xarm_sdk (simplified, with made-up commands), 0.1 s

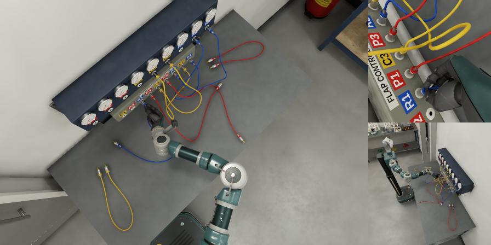R 692 -438 171, 100 -2 0, -1 -54 -84, 0, tips 11 42 122, 19 58 126, 2 56 124, -10 40 66, -21 39 60. Base. Camera 326 -328 1322, 16 -15 -97, -69 -72 0
arm.set_servo_cartesian([691.8, -438.2, 171.0, -90.0, -32.7, -91.0])
arm.set_gripper_position(0)
arm.move_thumb(10.6, 42.1, 121.8)
arm.move_index(19.2, 58.0, 125.5)
arm.move_middle(1.7, 55.7, 124.1)
arm.move_ring(-9.6, 40.3, 66.1)
arm.move_little(-20.9, 38.8, 59.7)
base.move(0.0, 0.0, 0.0)

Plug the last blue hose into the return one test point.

arm.set_servo_cartesian([693.1, -438.0, 168.7, -89.9, -32.7, -91.0])
arm.set_gripper_position(3)
arm.move_thumb(10.6, 47.4, 121.2)
arm.move_index(20.2, 47.8, 122.6)
arm.move_middle(2.3, 64.9, 128.6)
arm.move_ring(-9.7, 40.3, 65.7)
arm.move_little(-21.6, 38.7, 59.7)
